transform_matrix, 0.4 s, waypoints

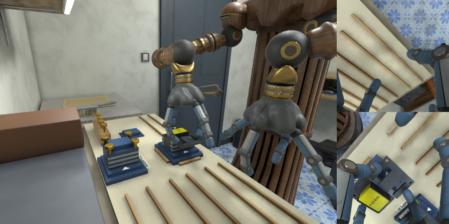R 618 174 111, -1 20 -98, 100 5 0, 75, tips 0 -46 179, 116 0 177, 1 48 179, -116 0 177. L 531 409 115, 0 -1 -100, -100 -6 0, 88, tips 0 54 179, 146 0 158, 0 -54 179, -146 0 157. Camera 951 687 391, -42 -85 -31, -90 44 2
right matrix: -0.050 0.999 -0.008 0.618 0.978 0.050 0.202 0.174 0.202 0.002 -0.979 0.111; gripper: 0.075; thumb: 0.000 -0.046 0.179; index: 0.116 0.000 0.177; middle: 0.001 0.048 0.179; ring: -0.116 0.000 0.177
left matrix: 0.058 -0.998 0.000 0.531 -0.998 -0.058 -0.005 0.409 0.005 0.000 -1.000 0.115; gripper: 0.088; thumb: 0.000 0.054 0.179; index: 0.146 0.000 0.158; middle: 0.000 -0.054 0.179; ring: -0.146 0.000 0.157

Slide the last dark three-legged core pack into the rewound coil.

right matrix: -0.051 0.999 -0.001 0.620 0.979 0.050 0.199 0.144 0.198 0.009 -0.980 0.108; gripper: 0.060; thumb: 0.000 -0.018 0.166; index: 0.116 0.000 0.176; middle: 0.000 0.005 0.158
left matrix: 0.058 -0.998 0.000 0.531 -0.998 -0.058 -0.004 0.409 0.004 0.000 -1.000 0.115; thumb: 0.000 0.055 0.179; index: 0.146 0.000 0.157; ring: -0.146 0.000 0.158
